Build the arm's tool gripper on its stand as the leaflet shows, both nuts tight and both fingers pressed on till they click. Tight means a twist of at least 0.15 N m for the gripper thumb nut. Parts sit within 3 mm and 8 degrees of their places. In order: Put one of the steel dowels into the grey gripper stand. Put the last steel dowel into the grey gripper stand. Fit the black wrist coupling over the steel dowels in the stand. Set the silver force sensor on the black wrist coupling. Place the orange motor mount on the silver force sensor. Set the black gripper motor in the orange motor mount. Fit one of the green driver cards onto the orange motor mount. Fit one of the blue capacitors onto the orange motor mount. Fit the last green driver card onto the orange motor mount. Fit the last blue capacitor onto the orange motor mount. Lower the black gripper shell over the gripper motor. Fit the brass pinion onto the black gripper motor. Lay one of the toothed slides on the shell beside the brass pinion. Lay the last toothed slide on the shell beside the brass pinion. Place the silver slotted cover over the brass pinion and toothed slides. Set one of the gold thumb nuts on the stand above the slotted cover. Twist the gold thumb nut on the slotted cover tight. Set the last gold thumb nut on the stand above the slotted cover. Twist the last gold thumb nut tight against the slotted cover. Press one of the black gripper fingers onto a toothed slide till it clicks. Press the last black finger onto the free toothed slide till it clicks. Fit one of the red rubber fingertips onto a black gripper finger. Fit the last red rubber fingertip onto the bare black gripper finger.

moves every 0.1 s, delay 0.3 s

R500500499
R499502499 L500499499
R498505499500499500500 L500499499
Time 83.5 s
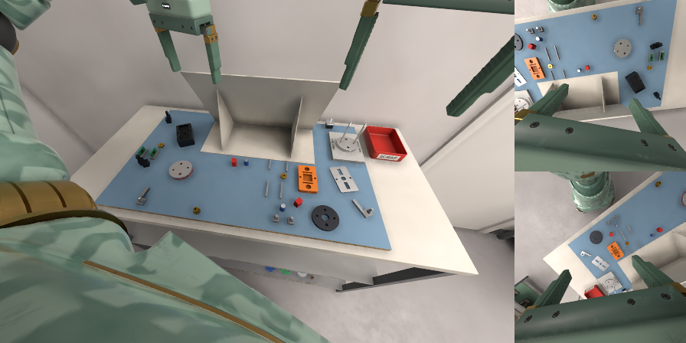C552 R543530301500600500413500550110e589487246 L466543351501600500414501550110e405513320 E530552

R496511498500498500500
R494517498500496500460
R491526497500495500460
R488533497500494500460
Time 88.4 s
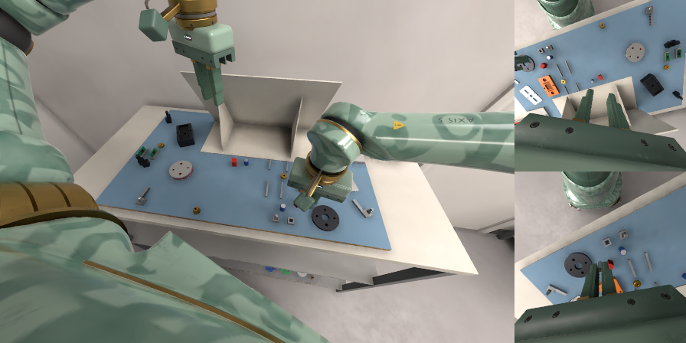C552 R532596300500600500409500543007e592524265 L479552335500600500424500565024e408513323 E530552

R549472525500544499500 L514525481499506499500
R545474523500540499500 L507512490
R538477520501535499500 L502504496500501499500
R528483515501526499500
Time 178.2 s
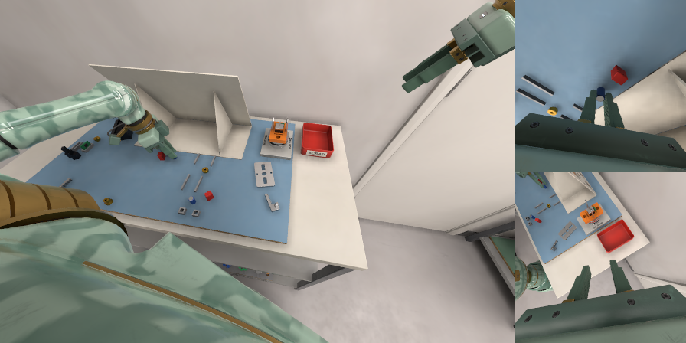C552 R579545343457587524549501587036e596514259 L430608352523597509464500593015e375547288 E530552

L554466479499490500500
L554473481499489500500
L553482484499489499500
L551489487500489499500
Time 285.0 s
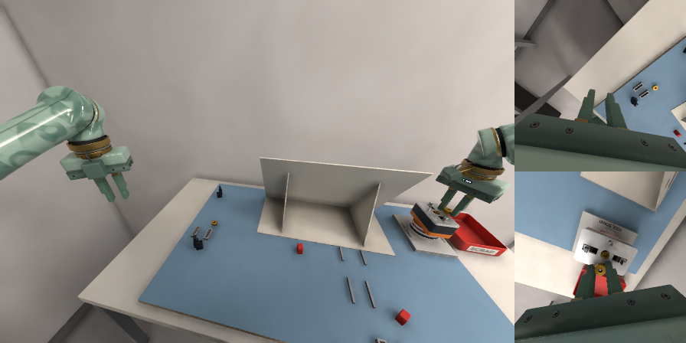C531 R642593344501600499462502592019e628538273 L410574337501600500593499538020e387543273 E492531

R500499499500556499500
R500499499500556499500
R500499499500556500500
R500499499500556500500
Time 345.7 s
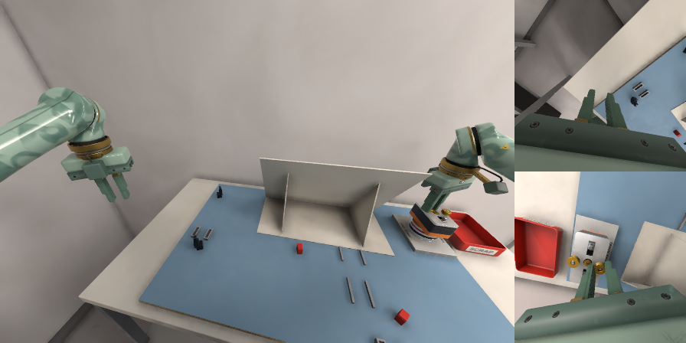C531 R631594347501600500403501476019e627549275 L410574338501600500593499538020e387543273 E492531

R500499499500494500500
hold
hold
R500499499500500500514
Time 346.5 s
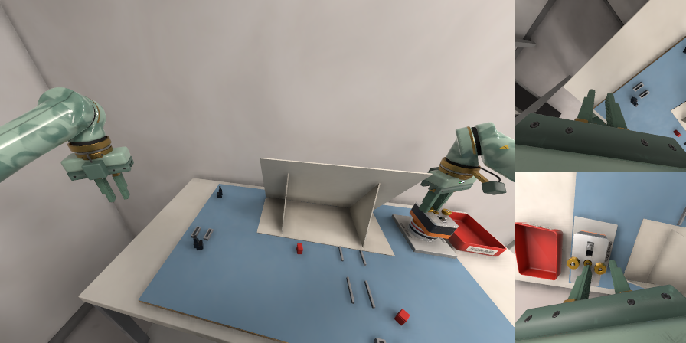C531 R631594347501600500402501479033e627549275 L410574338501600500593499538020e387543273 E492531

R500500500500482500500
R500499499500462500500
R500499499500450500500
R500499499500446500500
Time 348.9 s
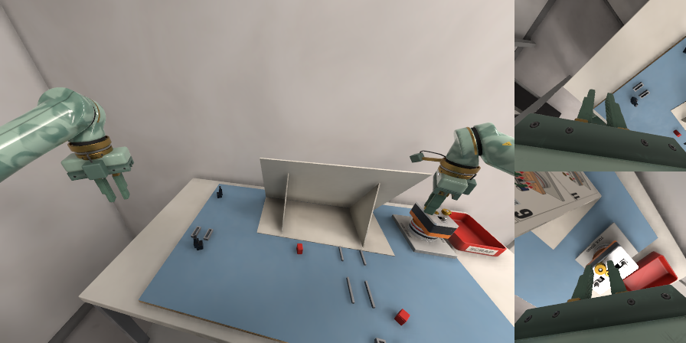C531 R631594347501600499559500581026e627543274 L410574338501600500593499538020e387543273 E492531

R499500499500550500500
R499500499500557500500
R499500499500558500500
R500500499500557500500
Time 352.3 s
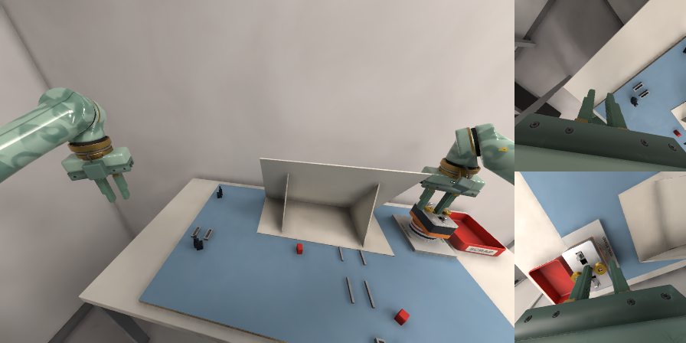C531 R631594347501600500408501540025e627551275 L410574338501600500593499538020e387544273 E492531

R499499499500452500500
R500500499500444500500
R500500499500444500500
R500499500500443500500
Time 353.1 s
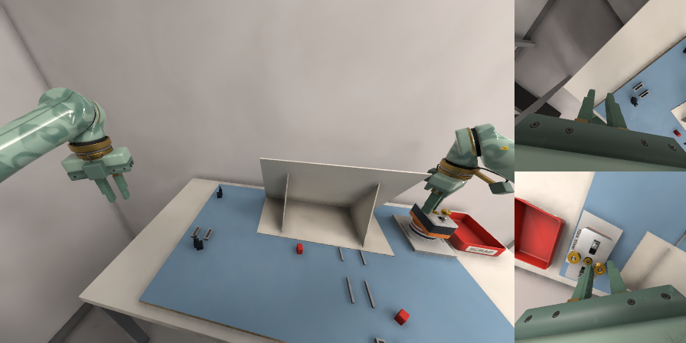C531 R630594347501600500416500445026e627549275 L410574338501600500593499538020e387544273 E492531

R500499500500444500500
R500499499500444500500
R500499499500443500500
R500500499500443500500
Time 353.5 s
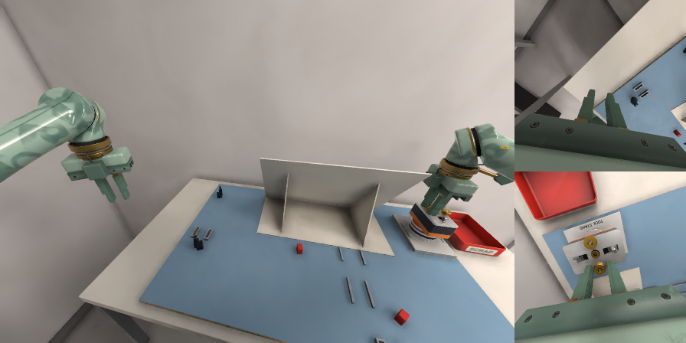C531 R630595347500600499483499401026e627547275 L410574338501600500593499538020e387544273 E492531

R500499500500444500500
R500500500500444500500
R500499500500443500500
R500500499500443501500
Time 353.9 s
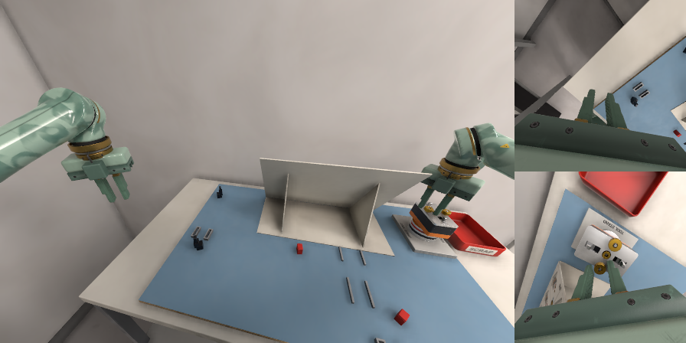C531 R630594347501600499561499420026e627546275 L410574338501600500593499538020e387544273 E492531

R500499499500444501500
R501500499501444500500
R500499500501443500500
R500499499500443500500
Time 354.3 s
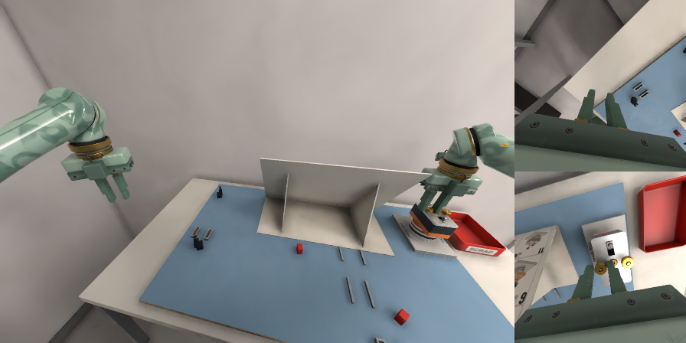C531 R630594347501600499599499490026e627545275 L410574338501600500593499538020e387544273 E492531

R500499500500444500500
R500500500500444500500
R499500499500460500474
R499499499500502500500
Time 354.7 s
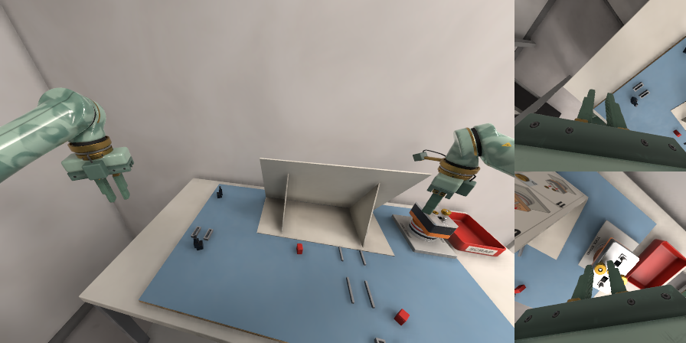C531 R631594347501600499575499566026e627544274 L410574338501600500593499538020e387544273 E492531

R500499499500539500500
R500499499500555500500
R500499499500557500500
R500499499500557500500e500499499
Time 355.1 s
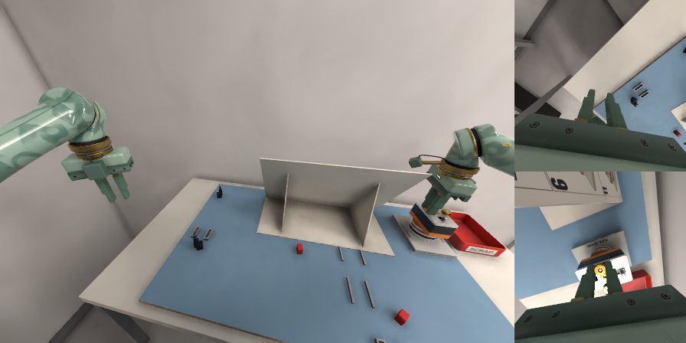C531 R631595347501600500538500593019e627543274 L410574338501600500593499538020e387544273 E492531

R500499499500557500500
R500499499500557500500
R500499499500556500500
R500499499500557500500
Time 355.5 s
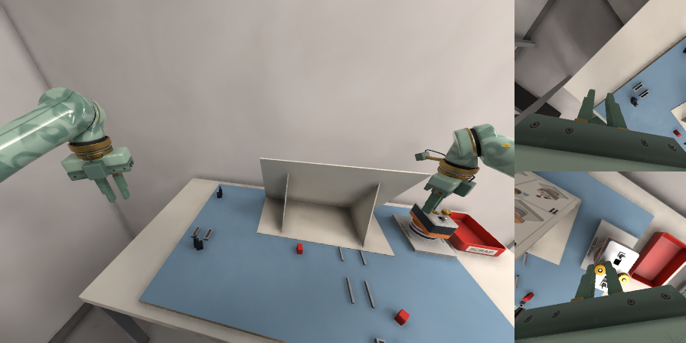C531 R631594347501600499593499537019e627544274 L410574338501600500593499538020e387544273 E492531

R500499499500557500500
R500499499500556500500
R500499499500556500500
R500499499500557500500
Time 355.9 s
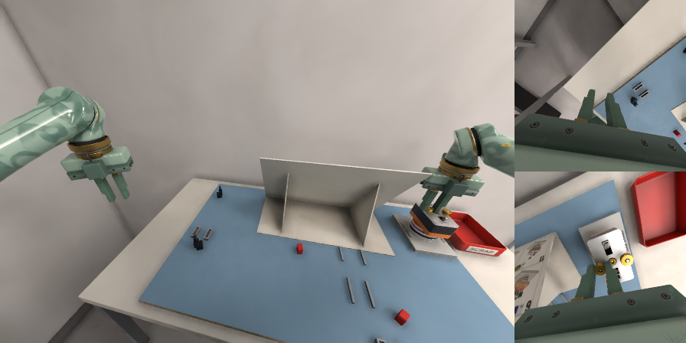C531 R631594347501600499590499457019e627545275 L410574338501600500593499538020e387543273 E492531

R500499499500556500500
R499499499500556500500
R499499499500557500500
R500499499500557500500
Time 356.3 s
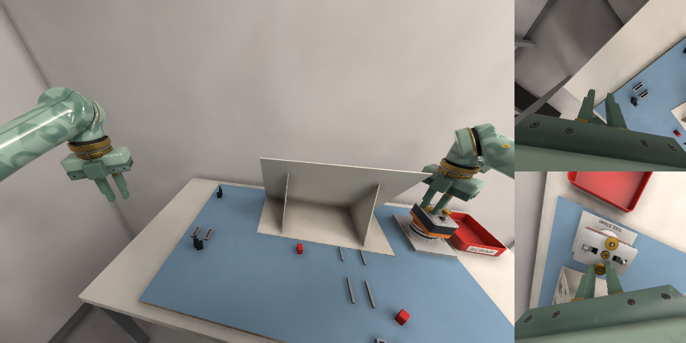C531 R631594347501600499530499405019e627546275 L410574338501600500593499538020e387543273 E492531

R500499499500556500500
R500498499500556500500
R500498500500556500500
R500498500500557499500
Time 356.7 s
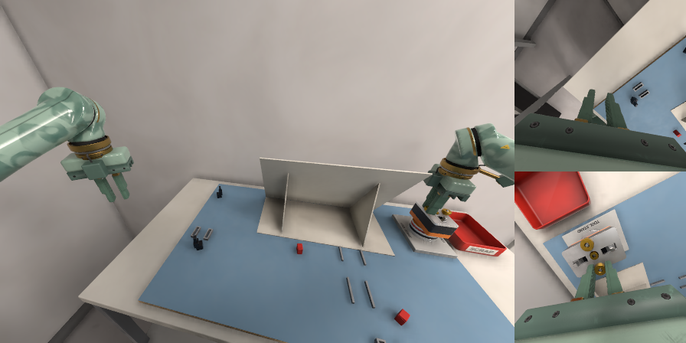C531 R631595347500600499451500413019e627548275 L410574338501600500593499538020e387543273 E492531

R500498500500557499500
R500498500501557500500
R500498500501548500500
R500498500501527500500
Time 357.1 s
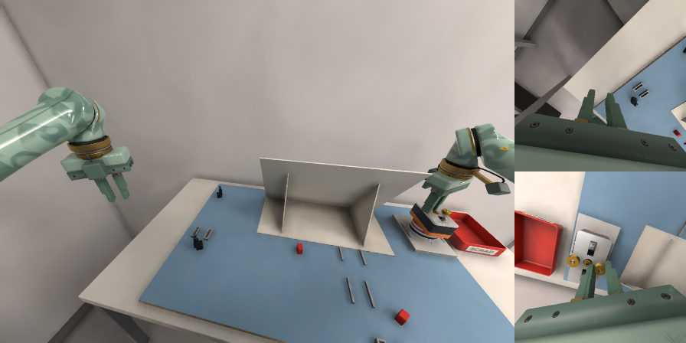C531 R631595347501600499403500476019e627549275 L410574338501600500593499538020e387543273 E492531

hold
hold
R500498500500499500515
R500498500500499500507
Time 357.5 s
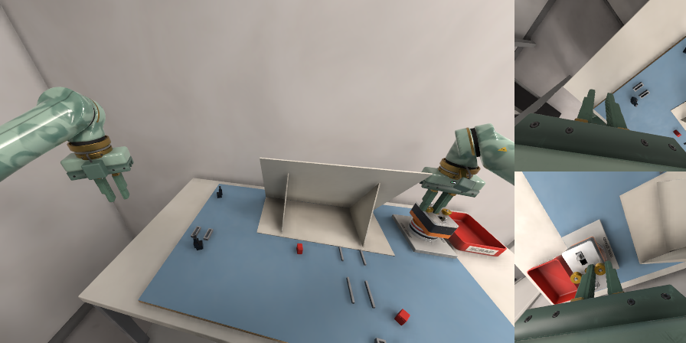C531 R631595347501600499408501540019e627551275 L410574338501600500593499538020e387543273 E492531

R500499499500498500500
R500500499500482500500
R500500499500460500500
R500499500500447500500
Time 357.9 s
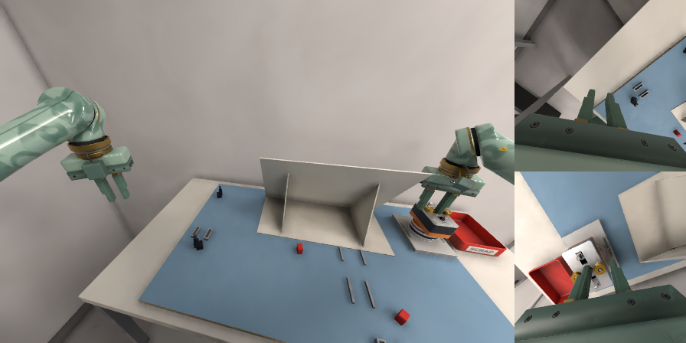C531 R631594347501600499408501540034e627551275 L410574338501600500593499538020e387543273 E492531

R500500499500444500500
R500500499500443500500
R500500499500443500500
R500499500500443500500
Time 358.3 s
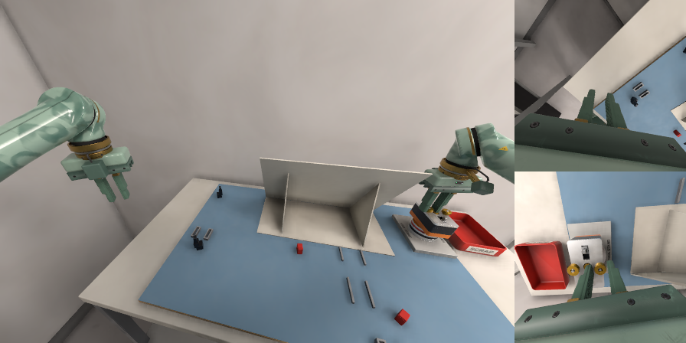C531 R631594347501600499400501494026e627550275 L410574338501600500593499538020e387543273 E492531

R500499499500444500500
R500499499500444500500
R500499499500443500500
R500500500500443500500
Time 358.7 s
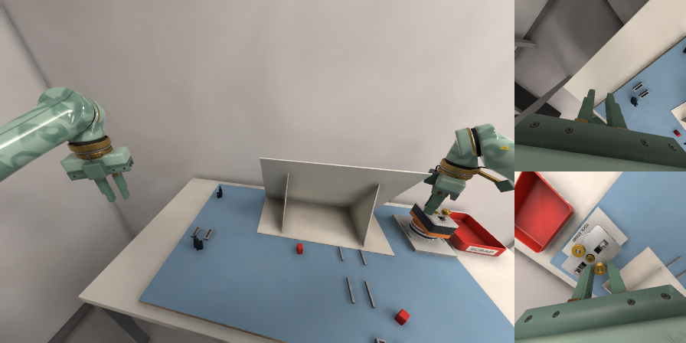C531 R631595347501600499437500422026e627548275 L410574338501600500593499538020e387543273 E492531

R500500500500444500500
R500499500500444500500
R500499499500444500500
R500499499500443500500
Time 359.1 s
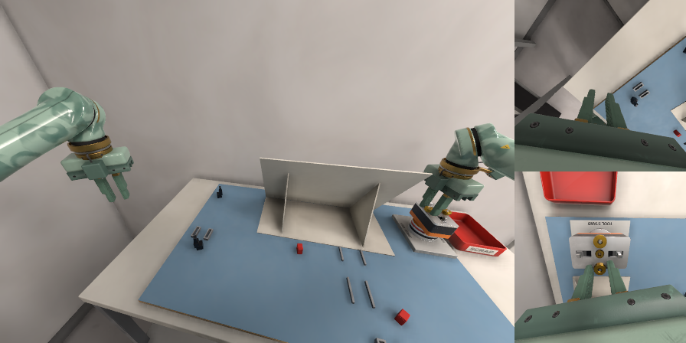C531 R631594347501600499514499401026e627547275 L410574338501600500593499538020e387543273 E492531

R500500499500443500500
R500499500500444500500
R500500500500444501500
R500499500500444501500
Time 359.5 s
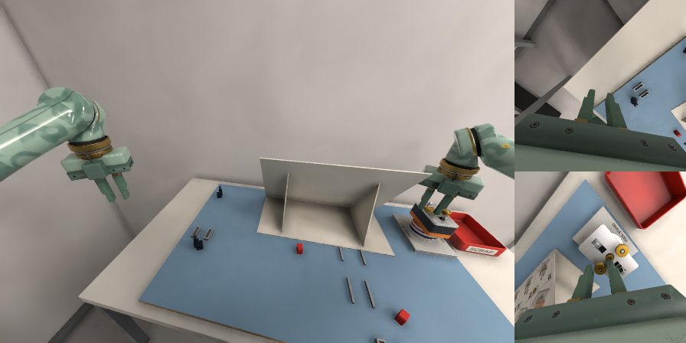C531 R631594347501600499582498443026e627546275 L410574338501600500593499538020e387543273 E492531

R500500499500443500500
R500499499500444500500
R500499499500443500500
R500499500500443500500e500494499
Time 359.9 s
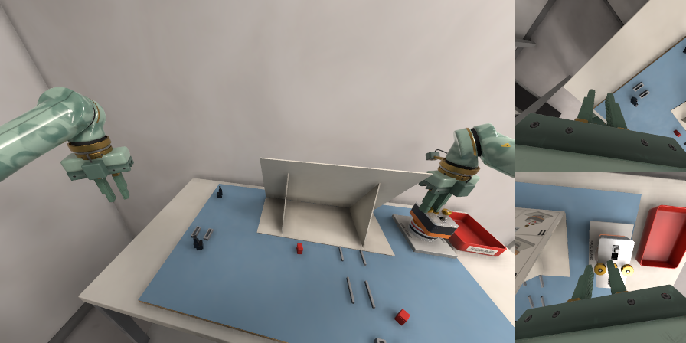C531 R631594347501600499598499521026e627544275 L410574338501600500593499538020e387543273 E492531

R500500500500447500474
R500499499500480500500
R500500499500524500500
R500500499500550500500
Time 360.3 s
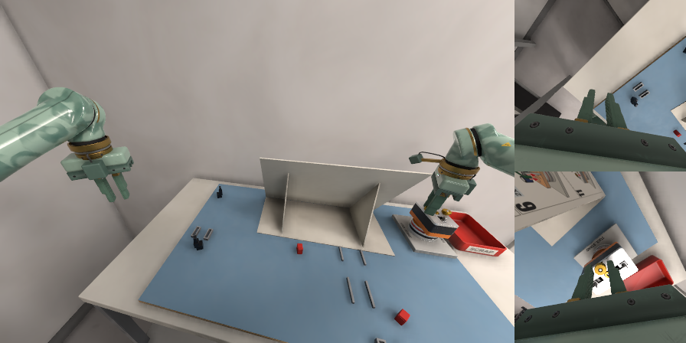C531 R631594347501600499552500586026e627543274 L410574338501600500593499538020e387543273 E492531

R500500499500556500500
R500499499500557500500
R500499499500557500500
R500499499500557500500
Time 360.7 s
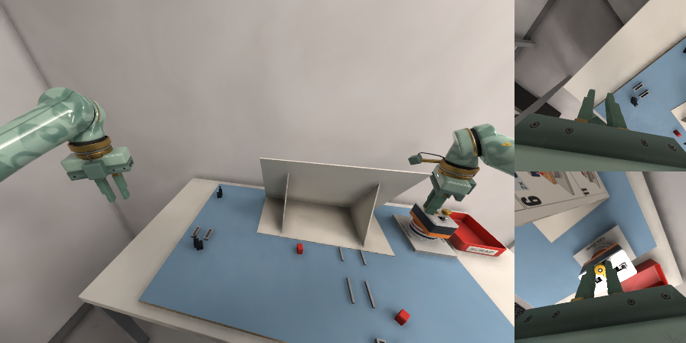C531 R631594347501600499562500578019e627543274 L410574338501600500593499538020e387543273 E492531

R500499499500557500500
R500499499500557500500
R500499499500556500500
R500499499500556500500
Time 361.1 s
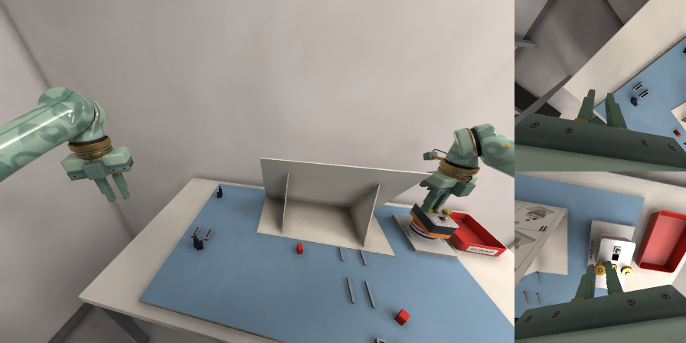C531 R631595347501600499600499507019e627544275 L410574338501600500593499538020e387543273 E492531

R500499499500557499500
R500499499500556499500
R500499499500556500500
R500499499500556500500
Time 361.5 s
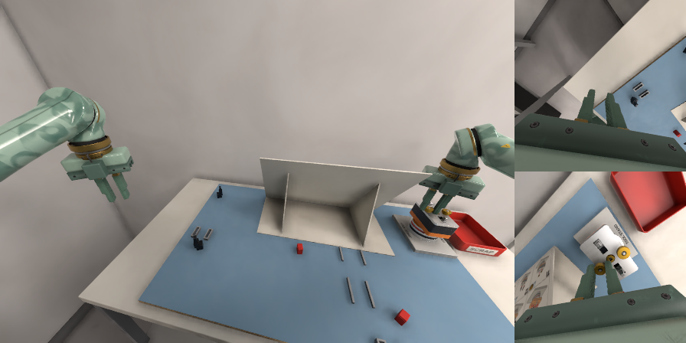C531 R631595347500600499573499432019e627546275 L410574338501600500593499538020e387543273 E492531

R500499499500557500500
R500499499500557500500
R500499499500556500500
R500499499500556500500
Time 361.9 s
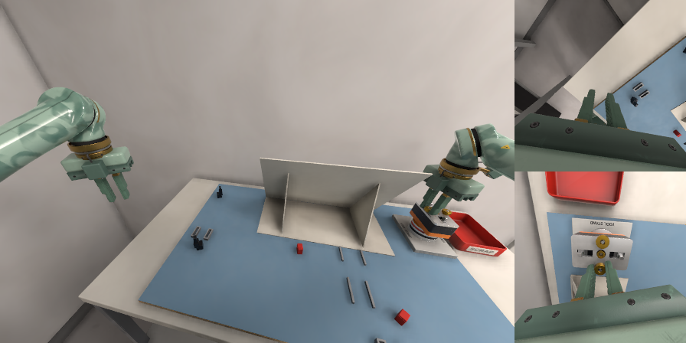C531 R631595347501600499500499400019e627547275 L410574338501600500593499538020e387543273 E492531

R500499499500557500500
R500499499500556500500
R500499499500556500500e500500500
R500499500500556500500
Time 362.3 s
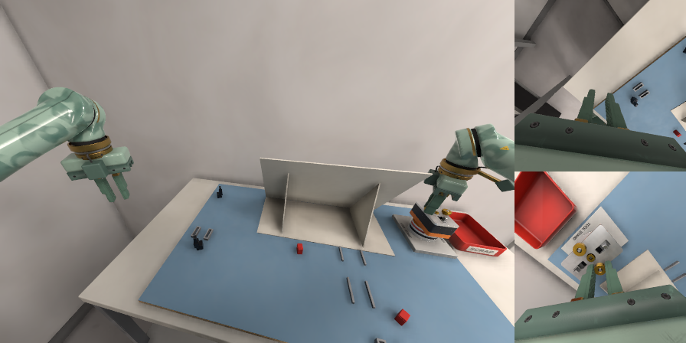C531 R631595347501600499427500432019e627549275 L410574338501600500593499538020e387543273 E492531

R500499500500555500500
R500499499500538500500
R500499499500516500500
hold
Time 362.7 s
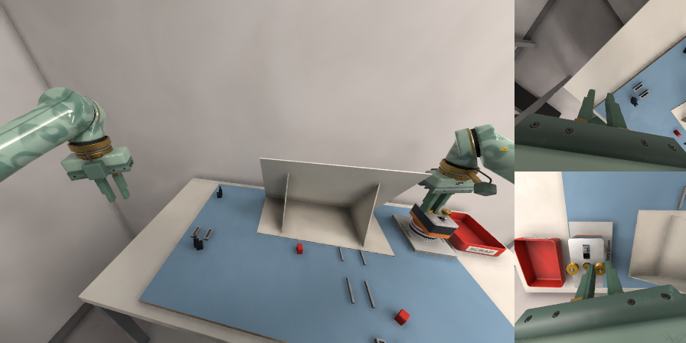C531 R631595347501600500400501507019e627550275 L410574338501600500593499538020e387544273 E492531

hold
hold
hold
R500498499
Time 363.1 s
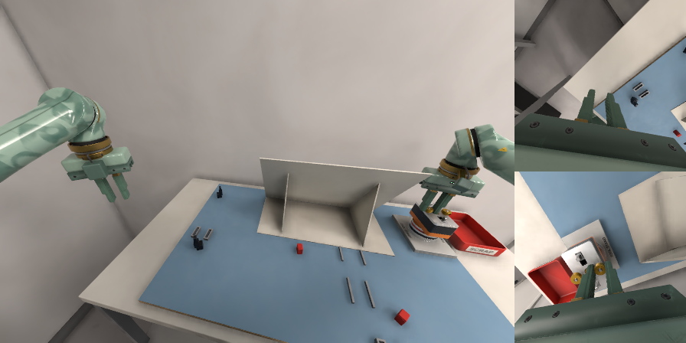C531 R631595347501600499408501540019e627550275 L410574338501600500593499538020e387544273 E492531

hold
hold
R500498499500500500514
R500498499500500500507
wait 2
R500500500500492500500
R500500500500471500500
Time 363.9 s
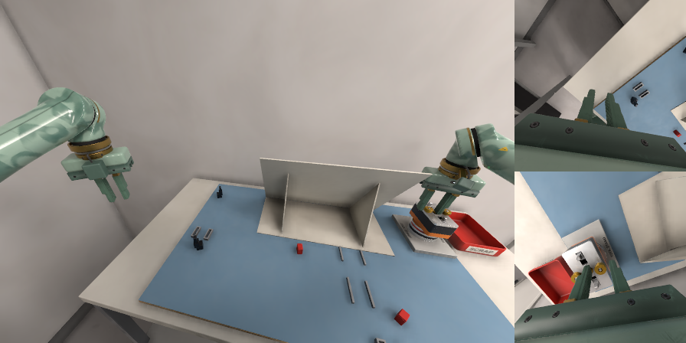C531 R631595347501600500408501540025e627550275 L410574338501600500593499538020e387544273 E492531

R500500499500452500500
R500499499500445500500
R500499499500444500500
R500499499500443500500
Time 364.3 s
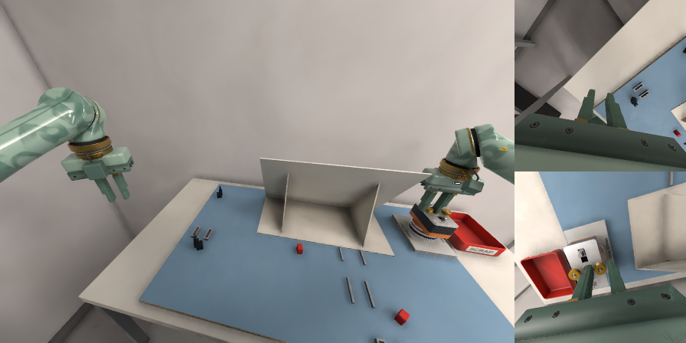C531 R631595347501600499401501513026e627550275 L410574338501600500593499538020e387544273 E492531

R500500499500443500500
R500500499500443500500
R500500499500444500500
R500499500500444500500
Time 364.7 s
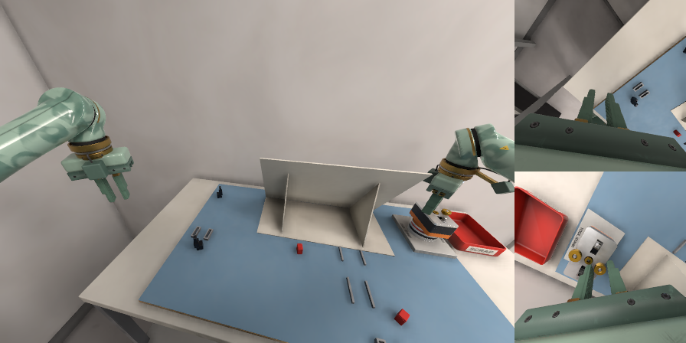C531 R631595347501600499423500437026e627548275 L410574338501600500593499538020e387544273 E492531

R500499500500444500500
R500499500500443500500
R500500499500443500500
R500499499500443500500
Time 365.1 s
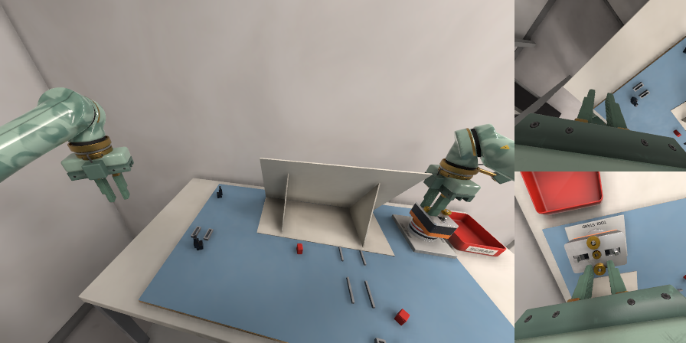C531 R631595347501600499493499400026e627547275 L410574338501600500593499538020e387544273 E492531

R500499499500444500500
R500499500500444500500
R500500500500443501500
R500500500500444501500
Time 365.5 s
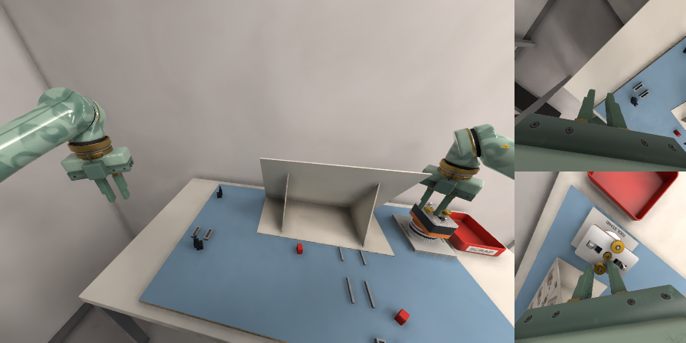C531 R631595347501600499568498427026e627546275 L410574338501600500593499538020e387544273 E492531

R500500499500444500500
R500499499500444500500
R500499499500443500500
R500499500500443500500
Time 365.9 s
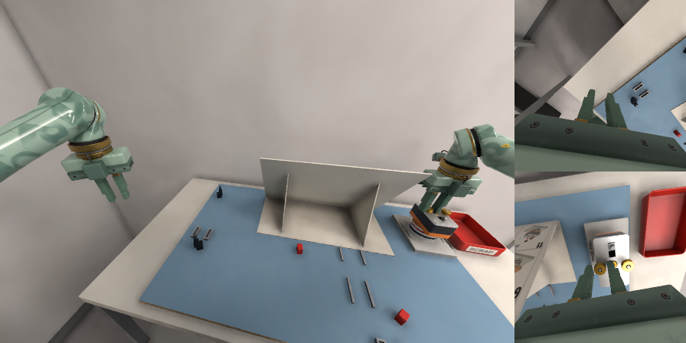C531 R631595347501600499600499500026e627545275 L410574338501600500593499538020e387544273 E492531

R500499500500444501500
R500500499500444501500
R500500499500460500474
R500499499500502500500
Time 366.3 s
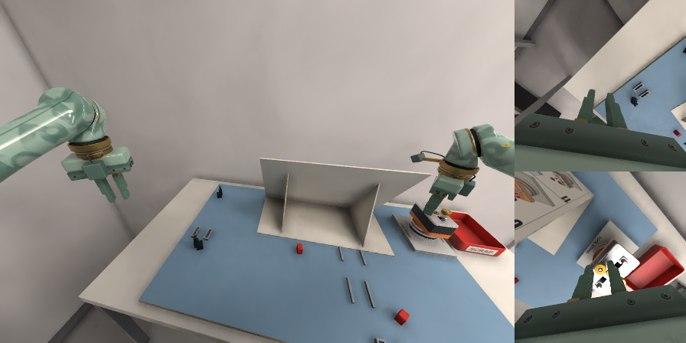C531 R631595347502600499568500573026e627544274 L410574338501600500593499538020e387544273 E492531

R499499499500539500500
R499499499500555500500
R499499499500557500500
R500499499500556500500
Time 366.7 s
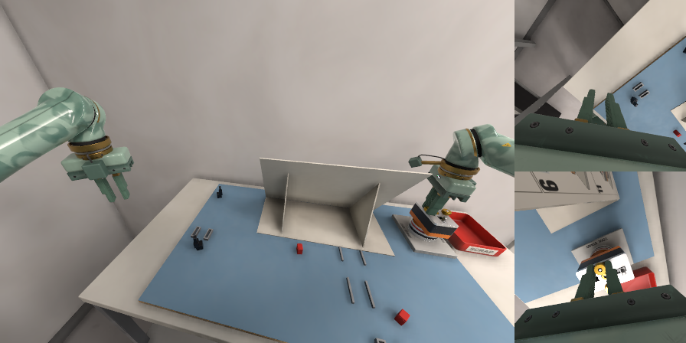C531 R631595347501600499545500589019e627543274 L410574338501600500593499538020e387544273 E492531

R500499499500557500500
R500499500500557500500
R500499500500557500500e500498499
R500499500500556500500
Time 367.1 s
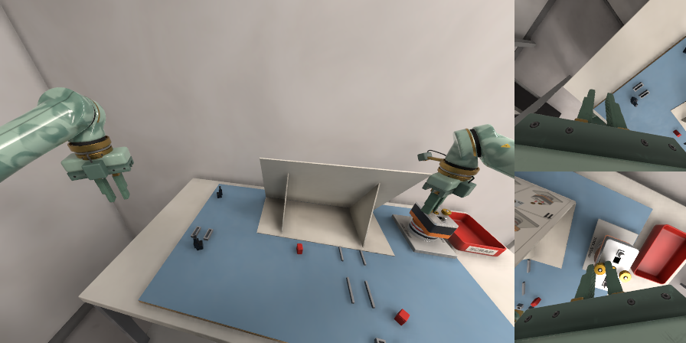C531 R631595347501600499596499528019e627544274 L410574338501600500593499538020e387544273 E492531

R500499500500556499500
R501499499500556499500
R501499499500557499500
R501499499500557500500
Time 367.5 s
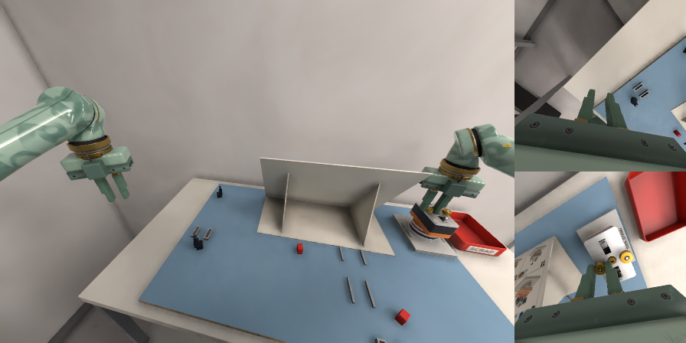C531 R631595347500600499586499448019e627544274 L410574337501600500593499538020e387543273 E492531

R501498499500557500500
R501498499500556500500
R501498499500557499500
R501498499500557499500
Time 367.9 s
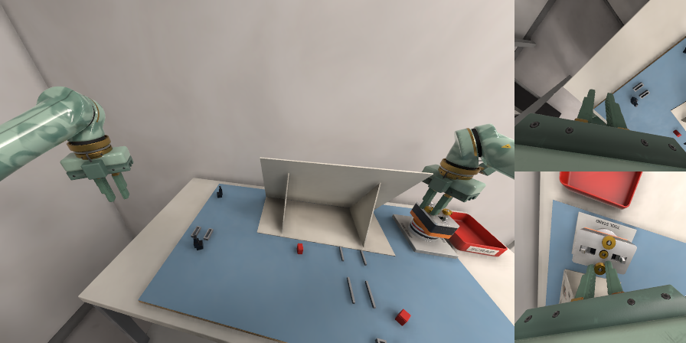C531 R631595347500600499521499402019e628546274 L410574337501600500593499538020e387543273 E492531

R501498499500557500500
R501498499500556500500
R501498499500556500500
R501498499500557500500
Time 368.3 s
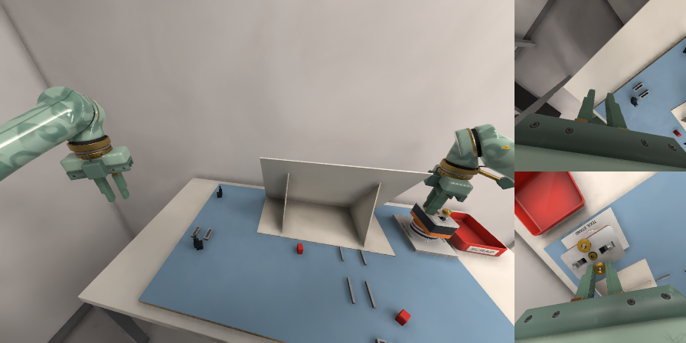C531 R631595347501600499442500418019e627547274 L410574337501600500593499538020e387543273 E492531

R501498498500557500500
R501498498500556500500
R500498499500548500500
R500498499500527500500
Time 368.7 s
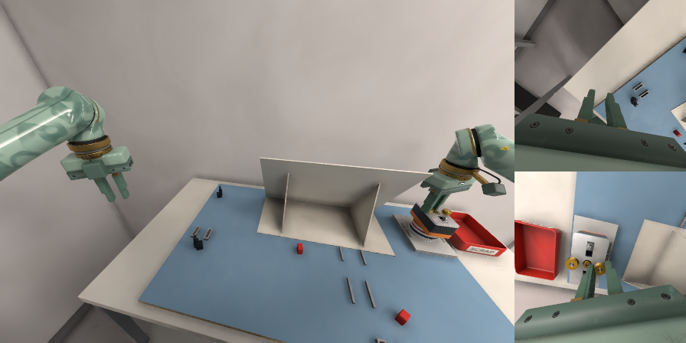C531 R631595347501600500401500487019e627549275 L410574337501600500593499538020e387543273 E492531

hold
R500498498500501500500
hold
hold
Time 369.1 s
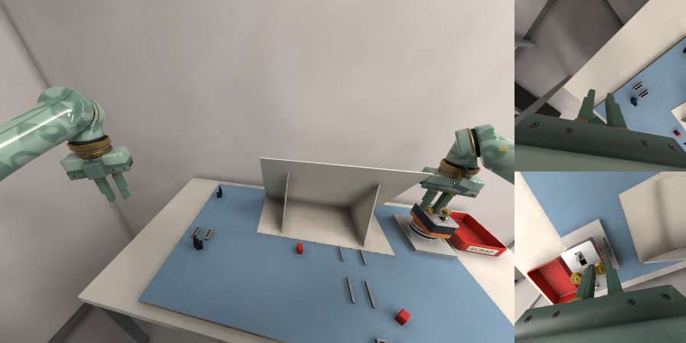C531 R631595347501600500408501540019e627550275 L410574337501600500593499538020e387543273 E492531

R500498499500500500515
R500498499500500500507
hold
hold
R500500499500491500500
